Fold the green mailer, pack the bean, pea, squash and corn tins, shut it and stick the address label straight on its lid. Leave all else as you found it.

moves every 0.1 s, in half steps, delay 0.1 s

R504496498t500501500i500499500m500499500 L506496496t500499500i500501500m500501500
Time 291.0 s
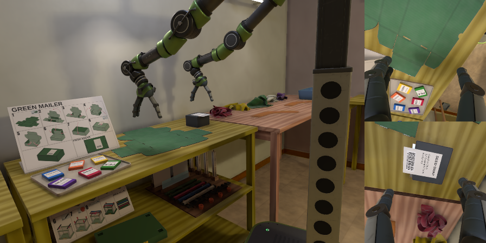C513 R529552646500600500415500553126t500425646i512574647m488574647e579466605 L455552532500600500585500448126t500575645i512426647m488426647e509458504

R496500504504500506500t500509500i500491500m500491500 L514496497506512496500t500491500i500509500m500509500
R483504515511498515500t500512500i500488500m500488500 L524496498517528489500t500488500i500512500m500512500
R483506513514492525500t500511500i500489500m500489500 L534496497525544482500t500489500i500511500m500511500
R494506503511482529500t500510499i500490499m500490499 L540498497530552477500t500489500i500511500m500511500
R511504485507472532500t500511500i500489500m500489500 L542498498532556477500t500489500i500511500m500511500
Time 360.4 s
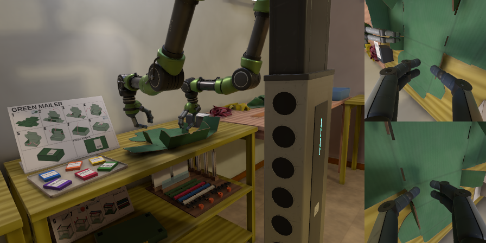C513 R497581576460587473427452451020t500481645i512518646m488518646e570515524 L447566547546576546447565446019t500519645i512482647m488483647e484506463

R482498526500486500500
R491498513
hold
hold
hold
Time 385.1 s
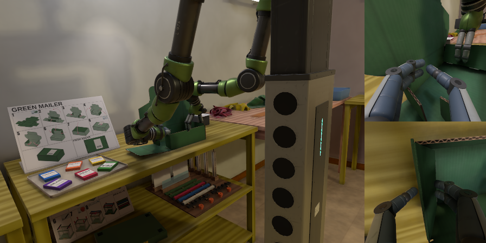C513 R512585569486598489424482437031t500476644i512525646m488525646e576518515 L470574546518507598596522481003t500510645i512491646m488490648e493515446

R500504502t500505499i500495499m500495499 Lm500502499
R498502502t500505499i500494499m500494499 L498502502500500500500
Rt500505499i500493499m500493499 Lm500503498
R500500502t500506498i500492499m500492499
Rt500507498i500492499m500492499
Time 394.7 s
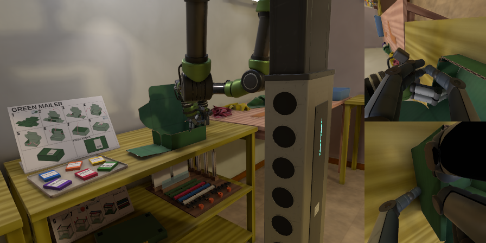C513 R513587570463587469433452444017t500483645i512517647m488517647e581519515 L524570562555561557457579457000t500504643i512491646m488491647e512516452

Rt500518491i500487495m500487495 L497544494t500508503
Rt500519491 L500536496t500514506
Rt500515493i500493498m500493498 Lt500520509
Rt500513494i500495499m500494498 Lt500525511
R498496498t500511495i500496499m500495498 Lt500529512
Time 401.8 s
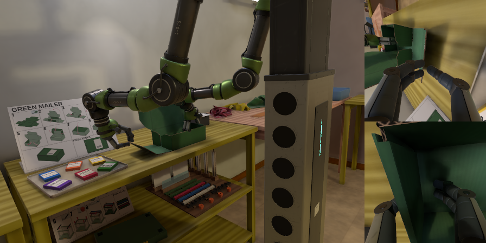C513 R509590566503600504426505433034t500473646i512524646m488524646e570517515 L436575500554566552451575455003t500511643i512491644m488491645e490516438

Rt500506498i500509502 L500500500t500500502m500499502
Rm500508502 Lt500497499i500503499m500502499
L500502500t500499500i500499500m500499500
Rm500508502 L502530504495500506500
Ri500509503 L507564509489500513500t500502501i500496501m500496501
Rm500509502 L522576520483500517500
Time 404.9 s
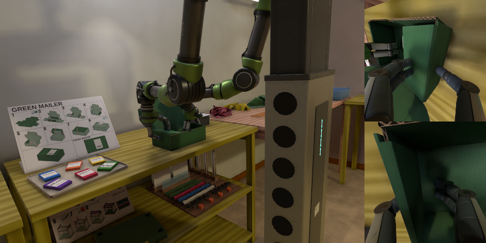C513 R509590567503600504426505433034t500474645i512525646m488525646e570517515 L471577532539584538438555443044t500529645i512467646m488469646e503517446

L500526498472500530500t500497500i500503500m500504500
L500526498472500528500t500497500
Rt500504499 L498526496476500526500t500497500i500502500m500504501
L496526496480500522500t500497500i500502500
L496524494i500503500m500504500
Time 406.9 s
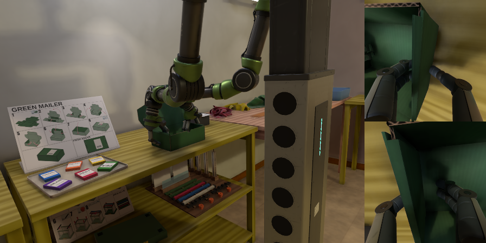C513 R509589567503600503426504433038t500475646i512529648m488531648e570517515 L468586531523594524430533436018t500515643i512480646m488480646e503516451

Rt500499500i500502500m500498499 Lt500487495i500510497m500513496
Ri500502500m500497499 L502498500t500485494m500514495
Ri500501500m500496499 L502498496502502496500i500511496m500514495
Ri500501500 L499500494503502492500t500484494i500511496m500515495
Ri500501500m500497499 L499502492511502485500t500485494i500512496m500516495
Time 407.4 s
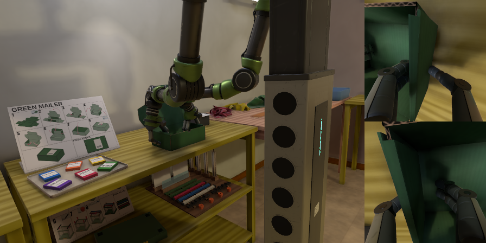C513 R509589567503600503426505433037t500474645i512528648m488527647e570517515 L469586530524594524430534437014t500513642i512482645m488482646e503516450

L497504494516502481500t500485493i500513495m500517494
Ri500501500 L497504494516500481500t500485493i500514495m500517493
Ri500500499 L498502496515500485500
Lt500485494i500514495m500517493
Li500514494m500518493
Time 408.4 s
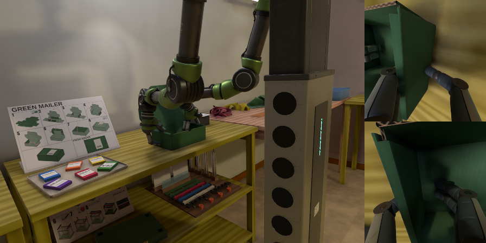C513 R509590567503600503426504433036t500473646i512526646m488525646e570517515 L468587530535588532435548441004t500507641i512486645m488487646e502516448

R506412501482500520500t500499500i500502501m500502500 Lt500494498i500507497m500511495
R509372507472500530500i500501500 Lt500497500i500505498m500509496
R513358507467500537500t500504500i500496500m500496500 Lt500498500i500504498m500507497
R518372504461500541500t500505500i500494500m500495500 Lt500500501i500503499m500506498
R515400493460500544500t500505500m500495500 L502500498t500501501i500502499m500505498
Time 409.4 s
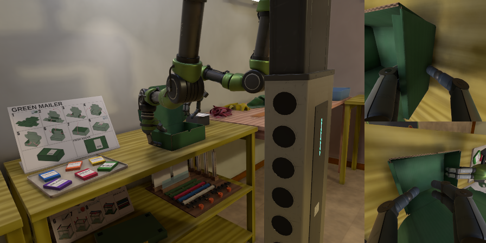C513 R503560556457583464438444445021t500481646i512519647m488518647e582519511 L468587530536588533435548441010t500512643i512484645m488485646e502516448

R421506376474506530500t500505500i500495500m500495500 Li500501500m500504498
R421510374478506524500t500505500i500495500m500495500 Li500502500
R423514374482506522500t500505500i500494500m500495500 Lt500498500
R419518378485504517500t500503499i500497499m500498499
R418520389489502513500t500510496i500492497m500492497
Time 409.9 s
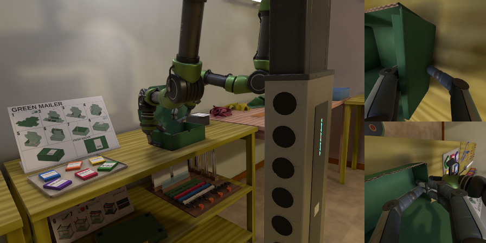C513 R488561533442567453448425458008t500487646i512512647m488512647e585520508 L468587530536587533435548441010t500512644i512484646m488485646e502516448

R439518421t500503499i500497499m500498499 Lt500500501i500501500
Rt500507497i500494498m500494498 Lt500501500m500503499
R486504481t500509496i500492497m500492497 Li500500501m500502499
Rt500498501i500502501m500502501 Lt500502500
Rt500494503i500504502m500504502 Lt500502501m500501500
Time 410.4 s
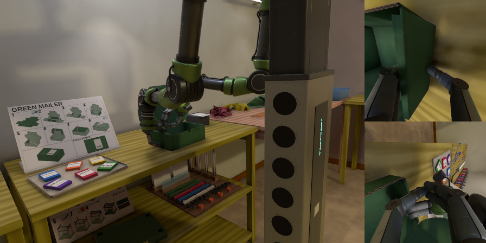C513 R477563519438561451452421462000t500496642i512505644m488505644e584520507 L468587530536587533435548441011t500512644i512483646m488485646e502516448

Lt500500501
Lt500499500i500501499m500503499
Rm500501501 Lt500499500m500502499
Lt500501500i500500499
R502514500
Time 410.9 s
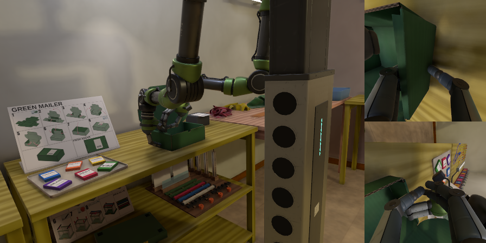C513 R477563519438561451452421462002t500490645i512509646m488510647e584520507 L468587530536587533435549441013t500514645i512483646m488484647e502516448

R500532500500498500500
R502548500500496500500 Lt500498500i500501500
R502552502 Lt500495499i500502500m500504499
R504550504 Lt500491496i500506498m500507497
R506550503 Lt500486494i500510497m500511496
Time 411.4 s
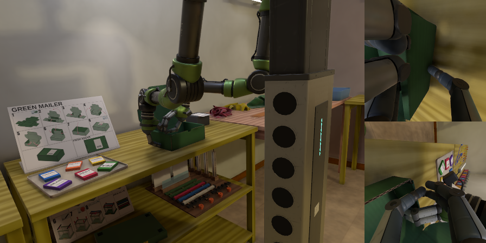C513 R477571519439561450453421461000t500498642i512509646m488510647e583520507 L468587530536587533435548441011t500513645i512484646m488485646e502516448

R506548503t500490504 Lt500488495i500507498m500509497
R504544502t500483508 Li500503499m500506498
R504536502t500476511 Lt500492497i500502500m500504499
Rt500471513 Lt500493498i500501500
Rt500465514 Lt500495498i500500499m500503499
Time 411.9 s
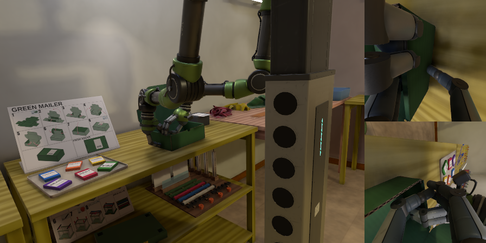C513 R478574520438560450454420461000t500509636i512512647m488512647e583520508 L468587529535588533435548441007t500511644i512486646m488488646e502516448

Rt500461515 Lt500496499i500499500m500502499
Rt500457515 Lt500497499m500501499
Rt500452515 Lt500497499i500499500
Rt500449514 Lt500497499i500501500
Rt500449514
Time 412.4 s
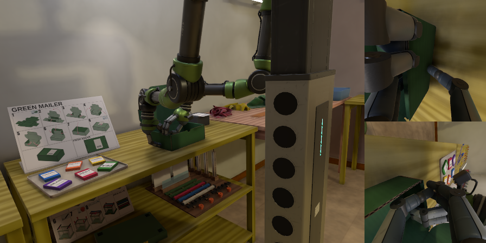C513 R478574520438560450454420461000t500507637i512510647m488511647e583520508 L468587529535588533435548441009t500513645i512485646m488487646e502516448

R500518496t500450514 Lt500494497i500503499m500503499
R497482494 L500500498500496498500t500490496i500504499m500504499
R502450498 L500500496500494498500t500491496
R524442520 Lm500505499
R552448546 Lt500492497i500505498m500507498
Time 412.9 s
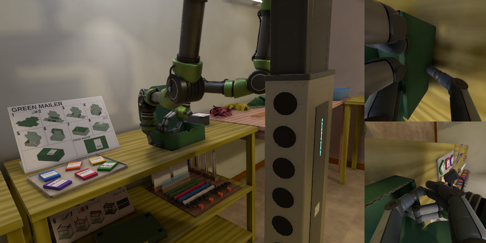C513 R477568520438561450453421461008t500485647i512509647m488510647e583520507 L468587529535587534436549440008t500510644i512485646m488486647e502516447

R580462571t500478502 L502498500496498504500m500508497
R580466590t500500498i500507500m500506500 L495496492493500509500t500494498i500506498
R544470613502500500500t500517496i500509500m500508500 L471496470487500513500
R497470633504502498500t500519495 L443498445483500517500
R462468648504502496500t500514496i500504500 L424498428482500520500t500493497
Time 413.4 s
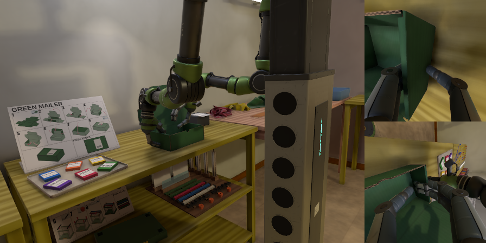C513 R489561537439561450453421461028t500470648i512515647m488515647e587520507 L466587527531590530435543438007t500510644i512486646m488486646e502517447

R452472641503502494500t500507498 L422500428482500520500t500495498i500503499m500505499
R466480597 L445500448487500515500t500499500i500501500m500501500
R484488550 L473500470t500501500i500498500m500499500
L493498485496500504500t500503500i500497500m500497500
Lt500504500i500496500m500497500
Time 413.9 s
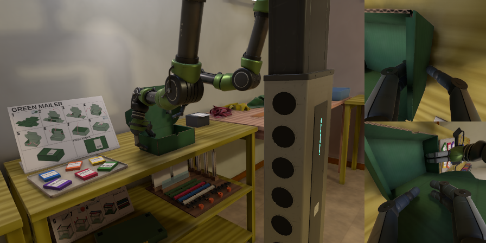C513 R482557558440563451451423460020t500481645i512518647m488518647e572516521 L454587516521595521431530434010t500511644i512484646m488484647e502517444

Lt500507500i500495500m500496499
Lt500507501i500497500m500497500
Lt500506501
R500500500 Lt500504501
L502496500m500499500
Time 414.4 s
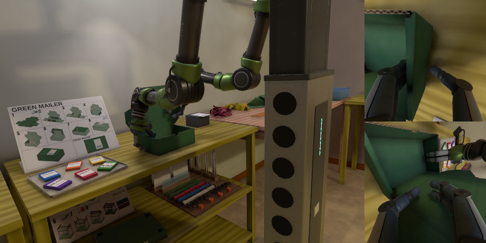C513 R482557558440564452450423460020t500481645i512518647m488518647e572516521 L454587516521596520431529434021t500519645i512480646m488481647e502517445

L502484500
L502458498
L502428498498500502500
L502398500489500511500
L499386488481498518500t500507501i500494501m500494500
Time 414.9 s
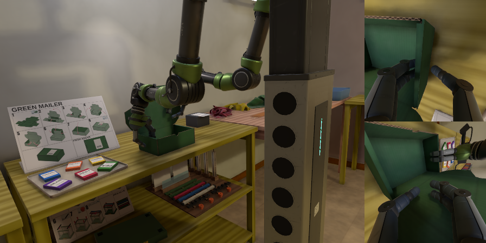C513 R482557558440564452450423460020t500481645i512518647m488518647e572516521 L454578516519596519430527434023t500520645i512480646m488480647e502517444

L484396449481492516500t500515501i500485501m500485500
L466418407485484509500t500520500i500481500m500481500
R502498498 L445444374488478503500
L432464361490476501500
L422482358490476499500
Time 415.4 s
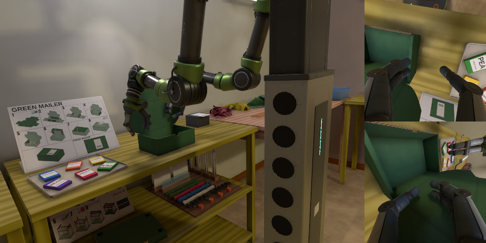C513 R483557558440564452450423460020t500481645i512518647m488518647e572516521 L446562499511599510436515425062t500541645i512461646m488461647e504518439

L418494358490476501500
L414500359490476501500
L414502361490476503500
L414502361492476503500
L414504359492476503500
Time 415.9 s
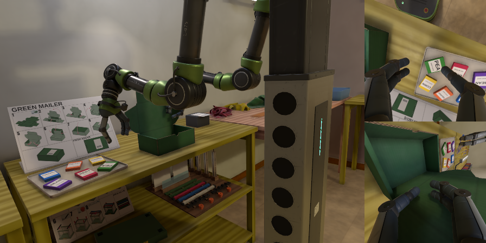C513 R482557558440564452450423460020t500481645i512518647m488518647e572516521 L428561471510599507450511414064t500542645i512460646m488460647e502519434

L414502359492476505500
L414502359492476505500
L412502359492478505500
L412502359492478505500
L412502359492478505500
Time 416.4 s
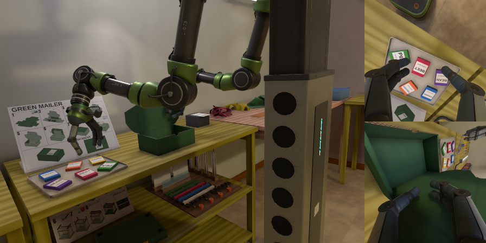C513 R482557558440564452450423460020t500481645i512518647m488518647e572516521 L410562442507600504464506407064t500542645i512460646m488460647e494518431

L412502361493478507500
L410504363493478507500
L403508372495480508500
L387518399497482508500
L386524431497484510500
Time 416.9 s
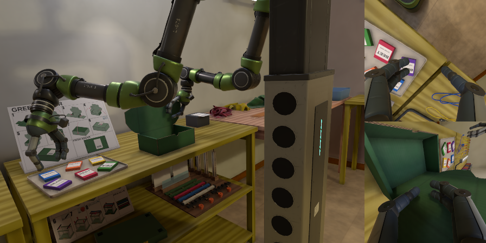C513 R482557558440564452450423460020t500481645i512518647m488518647e572516521 L391563416503600501478502402064t500542645i512460646m488460647e479513427

L417520465
L455510486
hold
L498498500
hold
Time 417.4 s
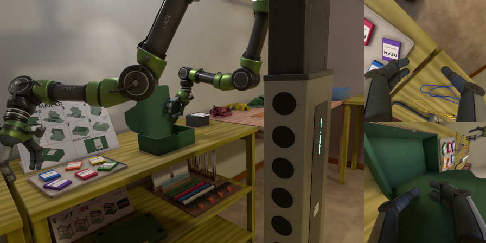C513 R482557558440564452450423460020t500481645i512518647m488518647e572516521 L380566412500600500483500402064t500542645i512460646m488460647e470508426

hold
hold
hold
R502500502 L502498504
hold
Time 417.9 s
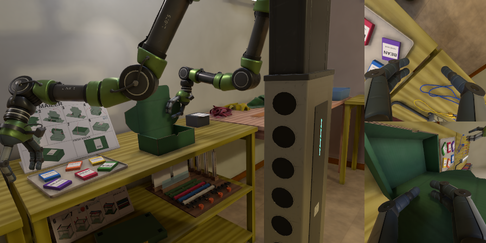C513 R482557558440564452450423460020t500481645i512518647m488518647e572516521 L380566412500600500483500402064t500542645i512460646m488460647e470508426

hold
hold
hold
B499499498
B493497486
B484494468
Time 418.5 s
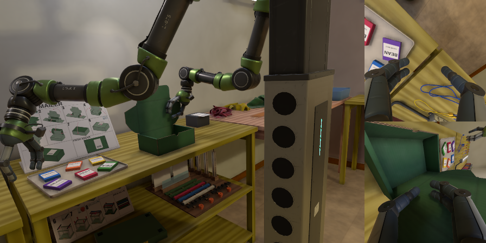C513 R483557558440564452450423460020t500481645i512518647m488518647e572516521 L380566413500600500482500402064t500542645i512460646m488460647e470508426

B477492454
B475491450
B477492455
B484494468
hold
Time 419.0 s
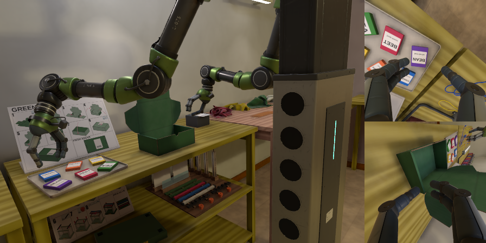C513 R512557565433563462445423468020t500481645i512518647m488518647e594516514 L388565437500600500467500405064t500542645i512460646m488460647e478509437

hold
hold
hold
hold
hold
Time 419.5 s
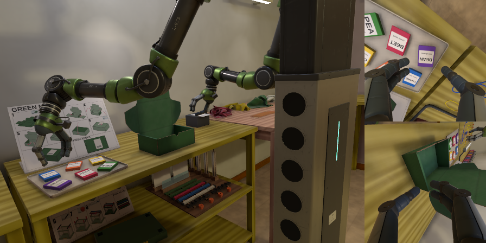C513 R514558566433564463444423470020t500481645i512518647m488518647e596516513 L387567441500600500465500406064t500542645i512460646m488460647e479509438

hold
hold
hold
hold
hold
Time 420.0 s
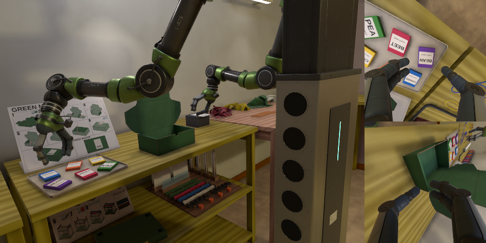C513 R515557566432564463444423470020t500481645i512518647m488518647e597516513 L388566440500600500465500406064t500542645i512460646m488460647e479508438

hold
hold
L504504498t500499500
L502548498504500500500
L502594496508500497500
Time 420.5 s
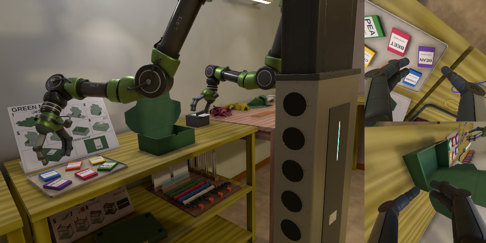C513 R515557565432564463444423470020t500481645i512518647m488518647e597516513 L388566440500600500465500406064t500542645i512460646m488460647e479509438

L504614496
L504606496
L504574498
L504542500
L504518500
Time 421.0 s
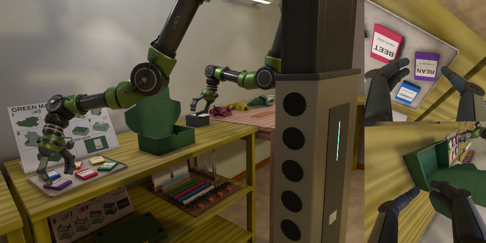C513 R515557566432564463444423470020t500481645i512518647m488518647e597516513 L388586440502600503465504406063t500541645i512460646m488460647e475506438

hold
L504500506
L507500509
L507508509
L506514505
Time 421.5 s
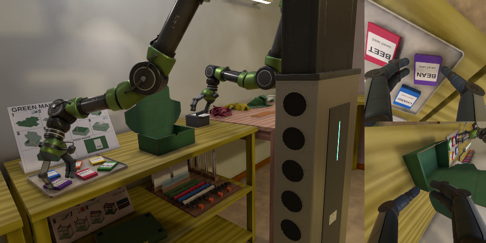C513 R515557566432564463444423470020t500481645i512518647m488518647e597516513 L389588441501600503465504406063t500541645i512460646m488460647e475506438

L504512502
L502506502t500496500i500504500m500504500
Lt500493500i500507500m500507500
Lt500496500i500503500m500503500
Lt500490499i500506499m500506499
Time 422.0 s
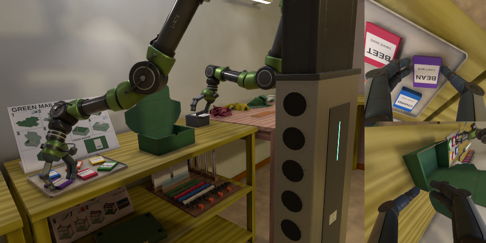C513 R515557566432564463444423470020t500481645i512518647m488518647e597516513 L389590441501600503465503406059t500539645i512463646m488463647e475506439

Lt500485497i500510498m500510498
hold
Lt500487498i500511499m500510499
Lm500511498
hold
L504502500t500487498
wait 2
L504478500
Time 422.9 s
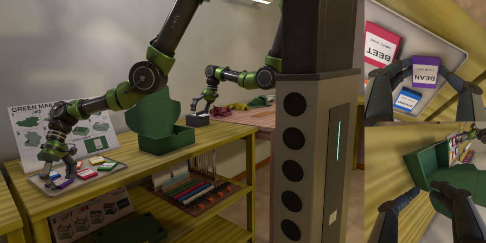C513 R515557566432564463444423470020t500481645i512518647m488518647e597516513 L389590441501600503465503406051t500535645i512466646m488467646e475506439

L506450501
L511408511500502500500
L524376524498506500500
L542366543498510500500
L561376561498512500500
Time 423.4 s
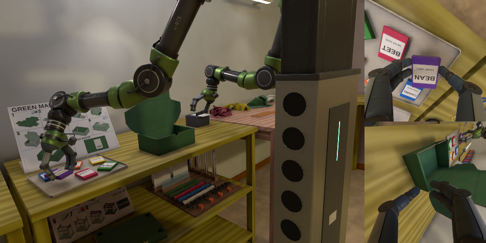C513 R515557566432564463444423470020t500481645i512518647m488518647e597516513 L390579443501600503464503407051t500535645i512466646m488467646e479509438

L581406583500514498500
L597438600502516498500
L608466611502516498500
L612482617502516498500
L614490619504518500500
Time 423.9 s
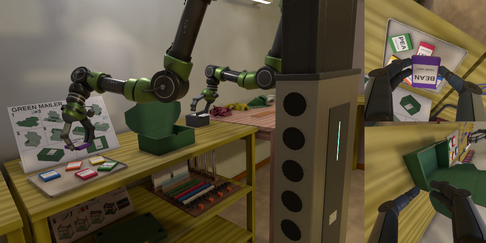C513 R515557566432564463444423470020t500481645i512518647m488518647e597516513 L405561459501600502455503411051t500535645i512466646m488467646e492514441

L617494621504518500500
L617496621504518500500
L616496619504518500500
L616496619506520499500
L616494617506520499500
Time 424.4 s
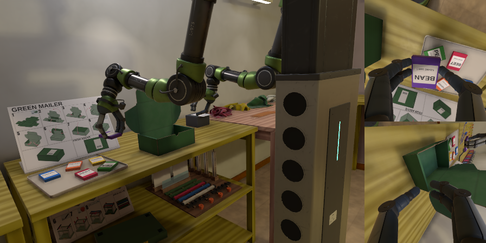C513 R515557566432564463444423470020t500481645i512518647m488518647e597516513 L428559484501600504445504417051t500534645i512466646m488467646e504517443

L618494614508520501500
L620492612508520501500
L622494610508520501500
L622494610506518501500
L622504610506518499500
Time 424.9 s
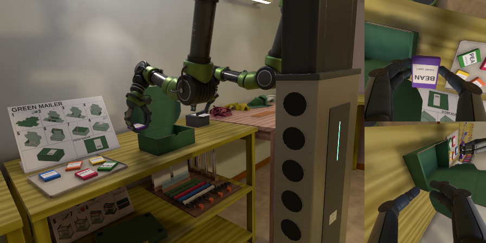C513 R515557566432564463444423470020t500481645i512518647m488518647e597516513 L452558507501600508434506425051t500534645i512466646m488467646e511518446

L615520607504514500500
L590556589498510498500
L560592565494506497500
L525626538490502497500
R498500504 L503640516490498497500
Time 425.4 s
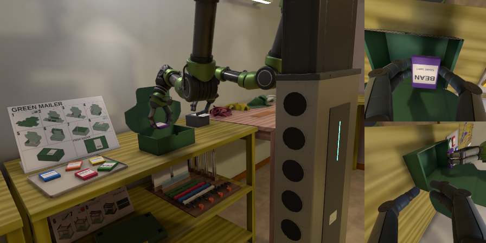C513 R515557566432564463444423470020t500481645i512518647m488518647e597516513 L472566527501600508427506432051t500534645i512466646m488467646e514516454

R491504537498500504500 L494622503
R484508574495500510500 L496590496
R472510601493500513500 L498556498
R459510610495500510500 L500534498500500500500
R443508605497500506500 L502518500
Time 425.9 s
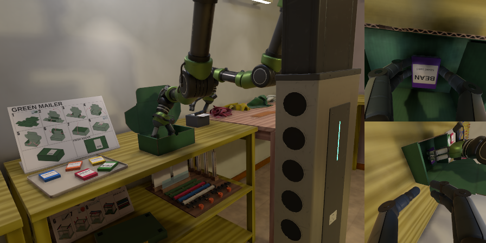C513 R512559577429559461448419472020t500481645i512518647m488518647e591512525 L472589529503600503428504431051t500534645i512466646m488467646e512514460

R430506596 Lt500490499i500508499m500507499
R422504577 Lt500497500i500503500m500503500
R422502555 L500502496t500501500i500499500m500499500
R429504518502502500500 L500512496t500502500i500498500m500498500
R439506485 L500520496t500504500i500497500m500497500
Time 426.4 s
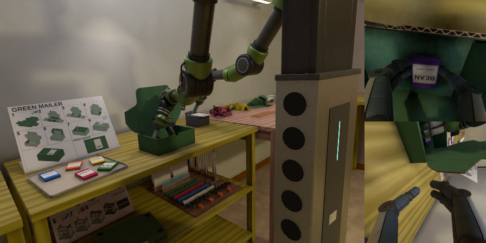C513 R499560594428557460450418473020t500481645i512518647m488518647e579499541 L472590529502600503428504431053t500535645i512465647m488466647e512514460

R458506474 L500520496t500505500i500496500m500496500
Lt500507501i500496500m500495500
Lt500508502i500496500m500497500
L500518496t500510502i500495500m500497500
Lt500511502m500498500
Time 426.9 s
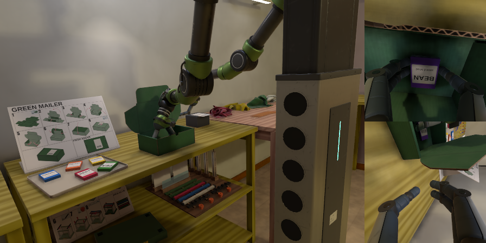C513 R491561592428557461450418473020t500481645i512518647m488518647e574496542 L472590529501600502428503431057t500535644i512462646m488461646e512513461

Lt500512502
Lt500512503
Lt500513503i500498501
R496498496 Lt500513503i500500501
Lt500514502i500502500
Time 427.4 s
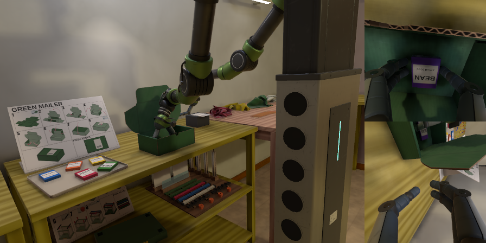C513 R491561592428557461450418473020t500481645i512518647m488518647e574496542 L473590530501600502428502431062t500538645i512458646m488459646e512513462

Lm500501500
Lt500515501
hold
Lt500516501
Lt500517501
R495500486
R491500467 Lt500517500
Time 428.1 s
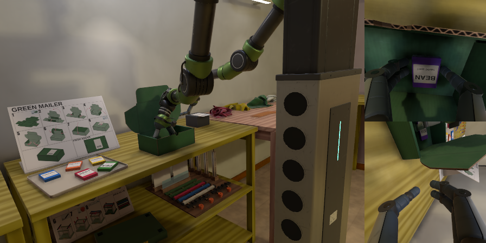C513 R491561592428557461450418473020t500481645i512518647m488518647e574496542 L473590530500600501428501431063t500540646i512460646m488460646e512513462

R503502446 Lt500515500
R528502431 Lt500510500
R546504426 Lt500506500i500501500m500501500
R544504428 Lt500492500i500505500m500505500
R530504431 Lt500485499i500509499m500509499
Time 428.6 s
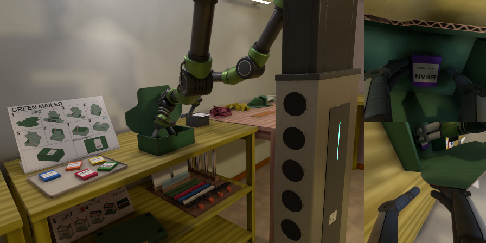C513 R495562581428558461449418473020t500481645i512518647m488518647e580505533 L472590530500600501428501431076t500553646i512460646m488460646e512513462

R511502435 Lt500482499i500511499m500511499
R495498436
R482494435i500503501 Lt500481500
R472492434i500505502 Lt500485500i500501500m500500501
R468490430 Lt500489501i500497501m500496501
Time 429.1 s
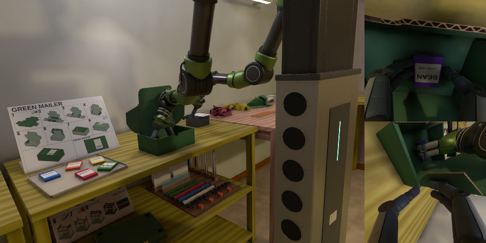C513 R495561567428558461449418473018t500481645i512515646m488518647e586512521 L471591529500600501428501431058t500544644i512469645m488470646e512513462

R460490433i500506502 Lt500492501i500495501m500494501
R453492442i500506502 Lt500494501i500494501m500493501
R442494459i500504501 Lt500496501
R434498480i500499500m500504501 Li500495501m500495501
R430502498i500498499m500505501 Lt500497501
